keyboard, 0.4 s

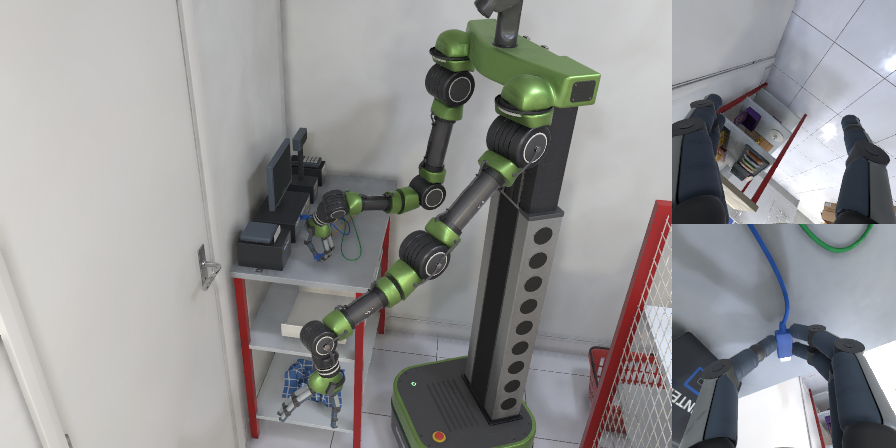R -61 1214 1760, 1 100 -1, 84 -1 -55, 11, tips 0 -14 143, 12 14 145, -12 14 146. L -71 1262 1091, -40 88 -27, 88 45 18, 126, tips 0 75 145, 12 -74 147, -12 -74 147. Base. Camera 2116, 0 53 85, 100 0 0

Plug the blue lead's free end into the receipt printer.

R> a18 r16 w4 e25 x11
